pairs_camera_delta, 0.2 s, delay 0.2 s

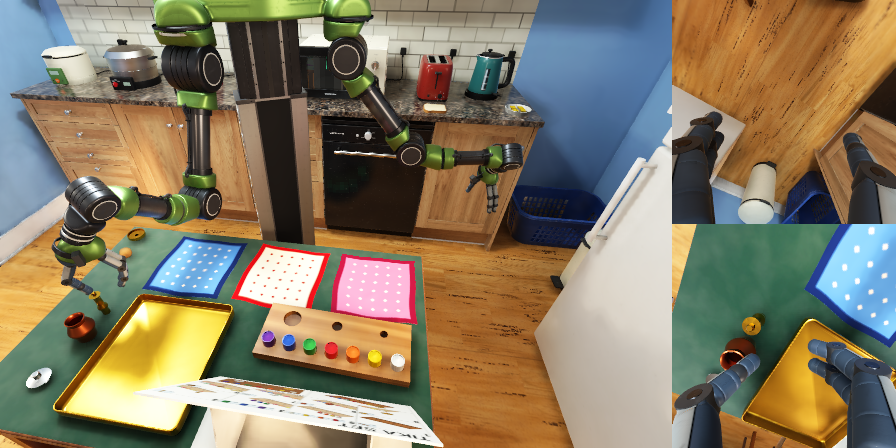R -560 144 793, 1 78 63, 89 -30 36, 52, tips 0 -35 145, 12 34 146, -12 34 147. L 582 -102 1329, 0 78 63, -32 -60 73, 126, tips 0 75 145, 12 -74 147, -12 -74 147. Base. Camera 1534, 0 -78 -63

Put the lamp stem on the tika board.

R: position x=-45 y=+3 z=+12 rotation rx=+0.3 ry=+4.0 rz=+3.8 grip=-1 thumb thumb_x=+0 thumb_y=+1 thumb_z=+1 index index_x=+0 index_y=+0 index_z=+1 middle middle_x=+0 middle_y=+0 middle_z=+0 | base forward=+0 left=+0 turn_left=+0.0
